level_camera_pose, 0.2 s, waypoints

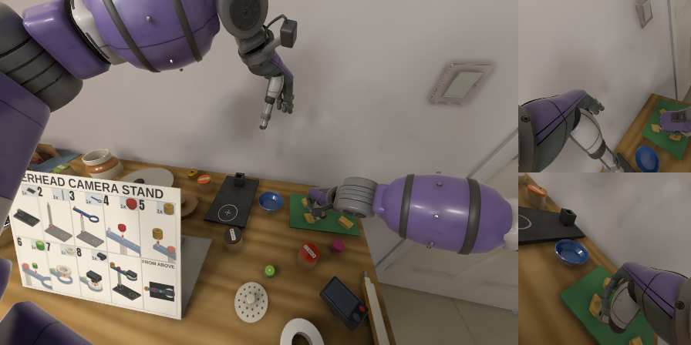R 173 462 340, 0 100 0, -14 0 99, 0, tips 18 40 107, 19 54 108, 7 43 67, -10 41 61. L 43 165 411, 0 100 0, -57 0 -82, 96, tips 15 12 123, 21 -106 124, 4 -106 125, -13 -107 122. Base. Head 20 40. Camera 1300, 0 64 77, 100 0 0
R543615335500600500486500599000t500500500i500500500m500500500r500500500 L511541353500600500443500418096t500500500i500500500m500500500r500500500 B500500500 E500500

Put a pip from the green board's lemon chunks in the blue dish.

R543613335500600500487500599000t500504498i500497499
